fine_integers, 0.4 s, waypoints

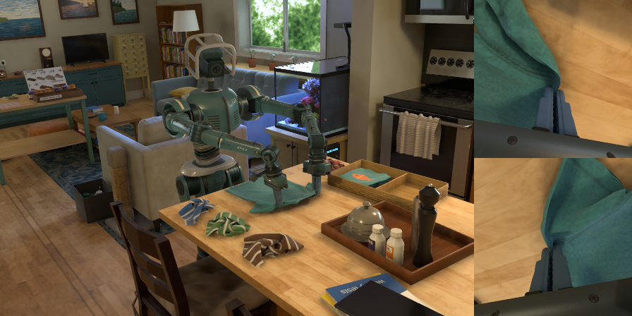R 628 -100 39, 11 10 -99, -98 18 -9, 3. L 628 109 33, 11 -11 -99, 98 17 9, 3. Base. Camera 1931 -1220 843, -77 55 -33, 59 80 -5
62793,-9959,3865,-19220,22969,151,287,62782,10916,3281,19302,22830,-184,313,0,0,0

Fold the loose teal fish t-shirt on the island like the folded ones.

65183,-9936,2322,-18782,23422,-295,336,65157,10905,1848,19011,23249,278,351,9,-13,1
